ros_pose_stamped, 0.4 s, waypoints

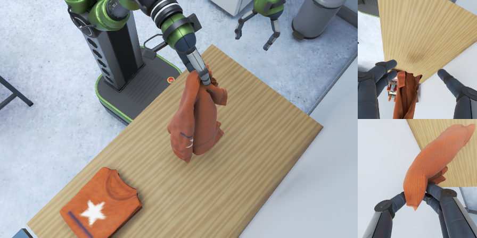R 569 -258 540, 66 -7 -75, -65 46 -61, 0, tips 0 -10 146, 12 6 146, -12 5 146. L 564 65 319, 7 -51 -86, 99 16 -1, 80, tips 0 49 146, 12 -48 147, -12 -48 147. Base. Camera 706 -540 1102, -20 28 -94, 80 60 1
right_pose: {position: {x: 0.5691, y: -0.2576, z: 0.5403}, orientation: {x: -0.477, y: 0.805, z: -0.210, w: 0.283}}
right_gripper: {position: 0.0000}
right_thumb: {thumb_x: 0.0000, thumb_y: -0.0099, thumb_z: 0.1457}
right_index: {index_x: 0.0115, index_y: 0.0063, index_z: 0.1459}
right_middle: {middle_x: -0.0115, middle_y: 0.0054, middle_z: 0.1465}
left_pose: {position: {x: 0.5635, y: 0.0655, z: 0.3189}, orientation: {x: 0.623, y: 0.735, z: -0.179, w: 0.200}}
left_gripper: {position: 0.0797}
left_thumb: {thumb_x: 0.0000, thumb_y: 0.0491, thumb_z: 0.1459}
left_index: {index_x: 0.0115, index_y: -0.0478, index_z: 0.1470}
left_middle: {middle_x: -0.0115, middle_y: -0.0478, middle_z: 0.1470}
base: {forward: 0.0000, left: 0.0000, turn_left: 0.000}

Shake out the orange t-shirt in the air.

right_pose: {position: {x: 0.5736, y: -0.2485, z: 0.6343}, orientation: {x: -0.459, y: 0.776, z: -0.256, w: 0.348}}
right_thumb: {thumb_x: 0.0000, thumb_y: 0.0250, thumb_z: 0.1224}
right_index: {index_x: 0.0115, index_y: -0.0197, index_z: 0.1311}
right_middle: {middle_x: -0.0115, middle_y: -0.0214, middle_z: 0.1305}
left_pose: {position: {x: 0.5649, y: 0.0538, z: 0.3219}, orientation: {x: 0.608, y: 0.718, z: -0.227, w: 0.251}}
left_gripper: {position: 0.0800}
left_thumb: {thumb_x: 0.0000, thumb_y: 0.0491, thumb_z: 0.1461}
left_index: {index_x: 0.0115, index_y: -0.0481, index_z: 0.1470}
left_middle: {middle_x: -0.0115, middle_y: -0.0481, middle_z: 0.1470}
